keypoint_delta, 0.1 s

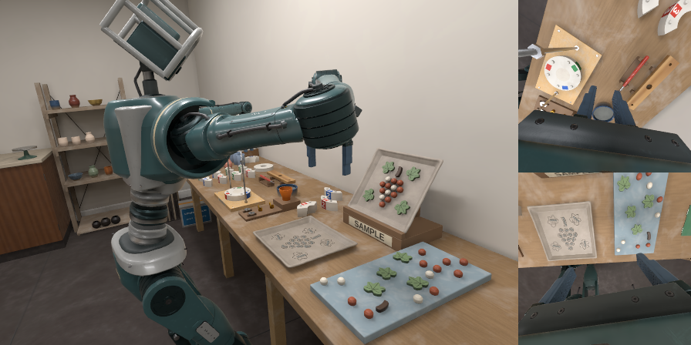R 164 216 773, 0 100 0, 56 0 -83, 110. L -79 306 1541, 1 100 0, 72 -1 69, 30. Base. Camera 528, -2 27 96, 100 8 0

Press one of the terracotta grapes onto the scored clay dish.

R500500500 L500500500 B492465522
